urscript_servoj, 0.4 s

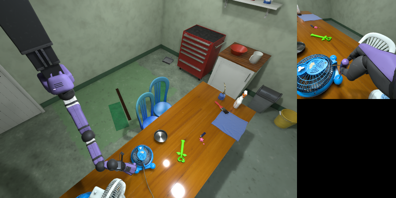R joints 10 43 48 -63 -48 41, 635 103 995, -18 39 -90, 93 37 -3, 1, tips 17 31 121, 16 63 122, 7 32 70, -8 28 65, -17 31 56. Torso joints 409. Base. Camera 967 -40 2238, -48 44 -76, 68 73 0
servoj([0.1754, 0.7572, 0.8366, -1.1061, -0.8445, 0.7212])
rq_move(251)
set_thumb([0.017, 0.031, 0.121])
set_index([0.016, 0.063, 0.122])
set_middle([0.007, 0.032, 0.070])
set_ring([-0.008, 0.028, 0.065])
set_little([-0.017, 0.031, 0.056])
set_torso([0.409])
set_base([0.000, 0.000, 0.0000])

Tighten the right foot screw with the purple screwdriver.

servoj([0.1755, 0.7571, 0.8275, -1.0993, -0.8400, 0.7148])
rq_move(255)
set_thumb([0.021, 0.068, 0.100])
set_index([0.024, 0.023, 0.103])
set_ring([-0.008, 0.029, 0.063])
set_little([-0.016, 0.031, 0.057])
